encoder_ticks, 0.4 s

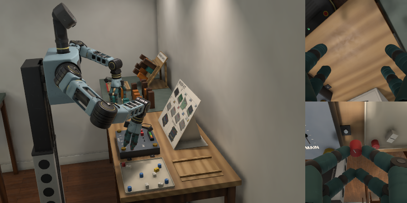R joints 50 56 -75 112 -100 92 -33, 324 -213 92, -35 2 -94, -6 -100 0, 12, tips 19 -14 131, 19 14 132, -19 5 128, -19 -7 128. L joints 86 91 -106 132 77 -75 -84, 329 333 156, 0 0 -100, 60 80 0, 80, tips 19 48 131, 19 -48 131, -19 -47 131, -19 47 131. Torso joints 831. Base. Camera 181 -1826 902, 16 93 -34, 98 -18 -4
2616,2685,1192,3323,908,3090,1678,12,19,-14,131,19,14,132,-19,5,128,-19,-7,128,3028,3081,844,3547,2919,1193,1093,80,19,48,131,19,-48,131,-19,-47,131,-19,47,131,831,0,0,2048

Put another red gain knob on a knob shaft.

2672,2436,1187,3133,913,3089,1870,1,19,-4,126,19,-4,124,-19,-2,124,-19,0,125,3029,3084,845,3549,2920,1191,1092,80,19,48,131,19,-48,131,-19,-48,131,-19,48,131,830,0,0,2048
